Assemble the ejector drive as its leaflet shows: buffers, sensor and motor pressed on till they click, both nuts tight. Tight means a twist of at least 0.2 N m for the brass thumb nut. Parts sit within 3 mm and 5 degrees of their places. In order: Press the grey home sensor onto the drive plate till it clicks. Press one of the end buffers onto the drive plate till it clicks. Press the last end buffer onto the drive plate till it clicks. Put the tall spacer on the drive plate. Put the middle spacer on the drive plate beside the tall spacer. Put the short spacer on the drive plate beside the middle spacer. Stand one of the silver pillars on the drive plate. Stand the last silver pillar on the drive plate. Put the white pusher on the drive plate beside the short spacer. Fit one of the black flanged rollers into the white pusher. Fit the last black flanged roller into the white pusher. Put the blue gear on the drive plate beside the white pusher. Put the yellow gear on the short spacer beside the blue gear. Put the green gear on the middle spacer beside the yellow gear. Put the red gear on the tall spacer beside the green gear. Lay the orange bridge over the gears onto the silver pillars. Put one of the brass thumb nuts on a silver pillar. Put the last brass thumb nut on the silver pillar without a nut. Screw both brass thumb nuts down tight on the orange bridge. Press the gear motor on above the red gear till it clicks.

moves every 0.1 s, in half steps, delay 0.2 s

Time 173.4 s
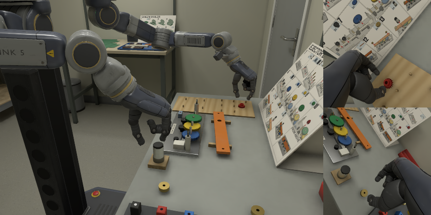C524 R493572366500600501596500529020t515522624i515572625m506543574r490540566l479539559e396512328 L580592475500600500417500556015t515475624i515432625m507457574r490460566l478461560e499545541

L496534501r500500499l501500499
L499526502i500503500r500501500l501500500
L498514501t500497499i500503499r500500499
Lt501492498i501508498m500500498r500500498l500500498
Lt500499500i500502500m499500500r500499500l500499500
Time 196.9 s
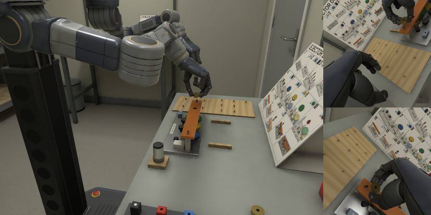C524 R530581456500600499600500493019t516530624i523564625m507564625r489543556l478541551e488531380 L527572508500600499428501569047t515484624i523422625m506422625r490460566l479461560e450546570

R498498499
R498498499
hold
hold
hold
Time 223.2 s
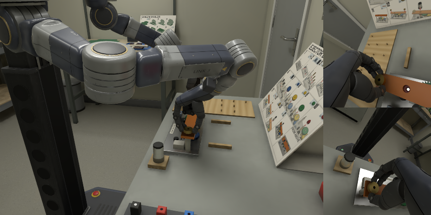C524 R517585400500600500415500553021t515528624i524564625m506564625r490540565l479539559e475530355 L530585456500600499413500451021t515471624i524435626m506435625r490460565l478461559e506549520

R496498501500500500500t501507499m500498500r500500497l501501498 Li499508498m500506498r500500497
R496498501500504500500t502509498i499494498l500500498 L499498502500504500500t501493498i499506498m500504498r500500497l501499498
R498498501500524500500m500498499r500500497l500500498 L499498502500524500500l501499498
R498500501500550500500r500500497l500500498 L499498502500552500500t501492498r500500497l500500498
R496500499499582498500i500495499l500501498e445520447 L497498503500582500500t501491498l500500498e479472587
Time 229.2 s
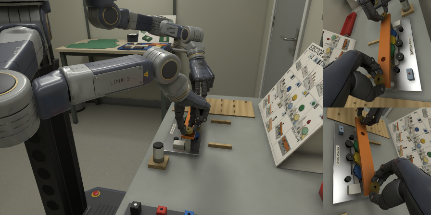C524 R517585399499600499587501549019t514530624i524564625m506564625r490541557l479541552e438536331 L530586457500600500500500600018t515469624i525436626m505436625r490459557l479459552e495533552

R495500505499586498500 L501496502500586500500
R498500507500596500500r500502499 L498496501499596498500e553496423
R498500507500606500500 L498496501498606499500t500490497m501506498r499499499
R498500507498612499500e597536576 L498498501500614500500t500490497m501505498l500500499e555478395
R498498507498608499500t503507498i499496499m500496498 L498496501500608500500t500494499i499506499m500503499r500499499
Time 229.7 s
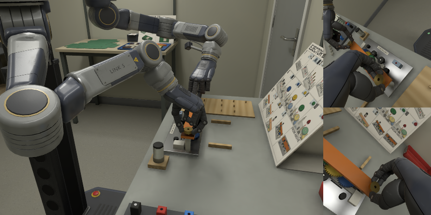C524 R516585399499600501592501461019t515530624i524564625m506564625r490543556l478542551e450547341 L531586457500600499579500561018t515470624i525437626m506436625r490458556l478458551e507532535

R500498506498588499500t501502500i500499500m500499500r500499500e571522575 L498496501500586500500t500498500i500501500m499501500r501500500l500500501
R500500506498562499500t500499500i500501500m500501500e552492543 L498496501500560500500t500501500i500499500m499499500l500500501
R497500505500530500500t500498500i500503500m500502500 L498498501500530500500t500502500i500497500m500497500r500501501
R497498503500508500500t500496500i500504500m500503500 L498498501t500503500i500496500m500496500
Rt500494500i500505500m500504500r500500501l500500501 Lt500505500i500493500m500494500r500501501
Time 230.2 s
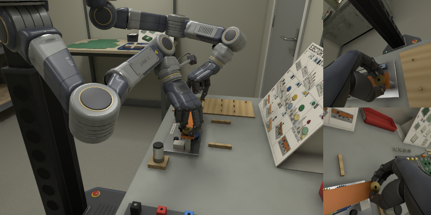C524 R517585400500600500555500417022t515529624i524566625m506567625r490542556l478542551e466550355 L531585457499600499600501507022t514472624i525435626m505435625r491458556l478458552e515528516

Rt500494500i500505500m500505500r500500503l500499503 Lt500505500i499493499m500494500r500501504l501501503
Rr500499503l501497504 L498500501i499496499m501496500l500501503
Ri500501500r500498507l501498505 Ll501502505
R499498498r500500504l500499503 Lt501501500r500500505l500500503
Rr500500504l500500502 Ll500500503
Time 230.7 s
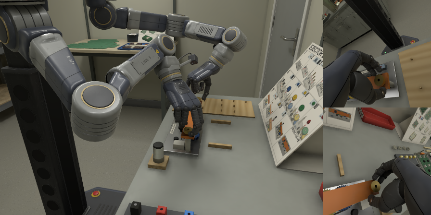C524 R517585400500600500555500416035t514522624i524572626m506572625r490541561l479539556e466550355 L531585457499600499600501507034t514477624i524428625m506428625r490460561l478460556e515528516

Rr500500502l500500502 Lr500500504l500500502
Rm500499500r500499503
Ll501501502
Rl501500502
R498498501500484500500e495488483 L496498501500482500500
R498500501500458500500 L496498501500458500500r500500501e491506536
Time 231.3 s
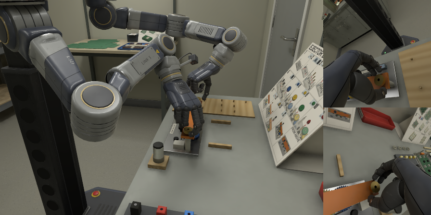C524 R517585400500600500556500417035t514522624i524572625m506572625r490540566l479539559e466550355 L531585457499600500600501509035t515478624i524428625m506428625r490460565l479461560e515528516

R498500499500426500500 L497498503500428500500
R496498499500400500500e422466423 L499498502500400500500e465520589
R496498499500390500500 L496498501500390500500
R496498501502390499500e410458434 L496498501500392500500e447516592
R496498501502400499500e431446449 L498498501498400501500
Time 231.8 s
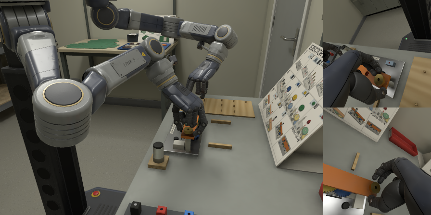C524 R517585399499600499597500475035t514522624i524572625m506571625r490540566l479539560e451542339 L531585457500600500569500573035t515478624i524428625m506428625r491460566l479461560e507532536

R499498498502414499500e456438463 L499498502498414501500
R499498498502422499500 L498500501498422501500
R499498498502426499500 L498500501500424500500
R501498498502426499500 L496498501500426500500
R502496499502428499500 L494498502499428502500e485490519
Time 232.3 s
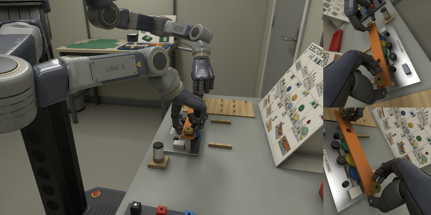C524 R516586399499600498580501560035t514522624i524572625m506571625r490540566l479539560e440528330 L530585457500600500485500599035t515478624i524428625m506428625r491460566l479461560e496530552

R501496502502426499500 L494500500501428502500e483538507
R501498502502420499500e535556527 L495502497501422502500e480594483
R500500500500414500500e548560538 L499500498500416500500e477628457
R498502501501406502500 L500500500502406499500e491616434
R498500501500398500500 L499500502502396501500
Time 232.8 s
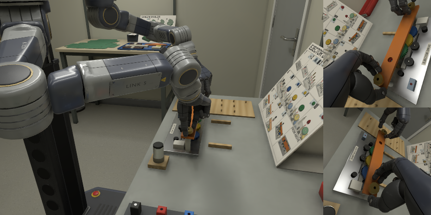C524 R517585399500600500516500599035t514522624i524572625m506571625r490540566l479539560e447537335 L530585457500600499422500562035t515478624i524428625m506428625r491460566l479461560e490546551

R500498500500390500500t501507500i500495500m500495500e595476556 L500500500502388501500t500493500i500508500m500508500
R498500501498386501500t501510500 L500502500504384501500t500498500i500501500m500501500
R500498500498396501500i500494500m500495500e584470568 L498502501504396501500t500493499i499503499m500503499r500500498l500500498
R499498502498420501500t500500501i500494500m500495500 L494502500502420501500t500496500i500505500m500505500r499500500l500500499e543486423
R499498502498454499500t499500500i500499500m500499500 L494500500502452501500t500497500i500505500m500505500l500501500e558428471
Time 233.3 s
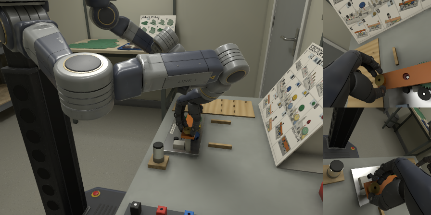C524 R517585399500600500431499572023t516528624i524567626m506567625r490540566l479539560e470532350 L531585457500600498403500475028t515474624i524431625m506431625r491460566l479461560e498559525

R499498502498502499500t499505498i499498499m500498499r500500499l500500499 L497498503504502499500t500502500r500500501l500500501e540426518
R498500501498548499500t500512496i499497498m500497498r500500497l500500497 L497498505502548499500t500499499i500500499m500501499e503456555
R496500499499586498500t501512497i499495498m500496498 L497500503501586502500t500492498i499502499m500502499r500500498l500499499
R496498499500608500500t502510498r500500497e419528436 L496500501501608502500t501488497i499505498m500504498r500500497l501500497e461464611
R496498501500610500500t503510498i499495499r500500497l501501497 L494498502498610501500t501488497m500505498l501500497
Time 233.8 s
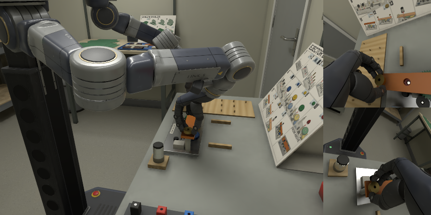C524 R517586399500600499453501588020t514529624i524564625m506564624r490540563l479539557e467533347 L530586457499600500400499502021t516471624i524434625m506435625r490460565l478461559e503546532

R496498501500606500500t504511497m500496499e413520450 L497496503498606499500t500490498i499506499r500500497l501499497e453456590
R496498501501594498500t504512497i499494499m500495499r500500497 L497498503498596499500m500506498r500500497l501500498
R494498502501584498500r500500497l500500498e437500470 L496498501498584501500t499492498i499507498l500500498
R495498504500580500500 L498496501498578501500i499508498r500500497l500500498
R495500504500576500500t504512497m500495498r499501497l500500498 L498496501496576499500l500500498
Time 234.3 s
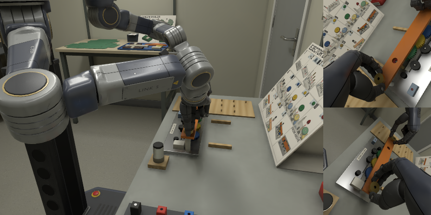C524 R517585399500600500542501591019t514530624i524564625m506564625r491540559l479540553e445537334 L530586457500600501440499580019t515469624i524434625m506435625r490460561l479460555e494533553

R495498504499574498500e470502490 L498496501496576499500
R495498504499576498500 L498496501498576501500t501492498r500499497l500499498
R495500504500578500500t505512497r500501499l500501499 L498496501500578500500e526512468
R495500504498578501500e514524513 L498496501498580501500e534506457
R495500505498580499500 L498496501498582501500
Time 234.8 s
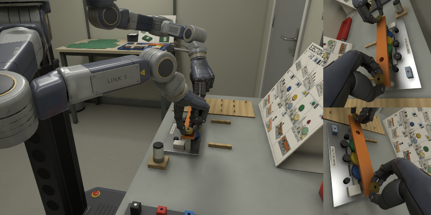C524 R517585399499600500589500546019t515530624i524564625m506564625r490541557l479540552e438537331 L530586457500600500502500600019t515469624i524435625m506435625r490459557l479459552e497532551

R497500505498592499500i499493498r500502499l500501499 L498496501500592500500i499506498r499499499l500499499e551498429
R497500505498602501500 L496496501499602498500
R499500504498610501500e594536569 L498498501499610498500e555482401
R499498504498614499500t503510497i499495498 L498498501500612500500t501492498i499505499m500505498r500499500
R499498504498596499500t501504499i499498499m500498499 L496496501500596500500t500497499i500502500m500502499e536478407
